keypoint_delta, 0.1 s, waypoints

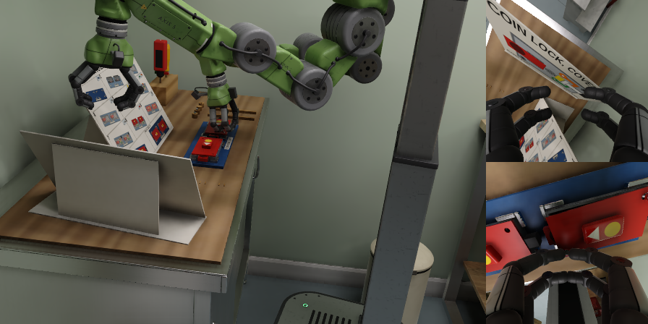R -12 572 1505, 25 97 2, 30 -10 95, 3, tips 18 -9 130, 18 10 131, -18 6 129, -18 -6 129. L -265 356 1026, -13 99 -5, -91 -14 -38, 45, tips 18 31 131, 18 -30 131, -18 -30 131, -18 29 130. Base. Camera 621, 3 41 91, 100 -6 0

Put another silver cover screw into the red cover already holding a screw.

R499498500503500504500501496t500503498i500493496m500497498r500503498 L500500500505501502496499498t500499500i500500500m500501499r500500500 B500500500
